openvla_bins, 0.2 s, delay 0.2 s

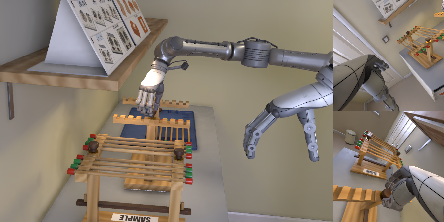R -52 0 1421, -7 95 31, -47 25 -85, 31, tips 15 27 134, 25 75 136, 6 75 135, -11 75 132. L 224 77 761, -6 95 31, 100 8 -4, 104, tips 9 10 133, 25 -112 135, 6 -113 135, -11 -113 131. Base. Camera 755, 6 -95 -31

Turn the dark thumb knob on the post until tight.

128 128 128 127 136 131 71 128 129 128 128 126 128 128 126 128 128 126 128 128 128 128 128 128 128 255 128 128 128 128 128 128 128 128 128 128 128 128 128 128 128
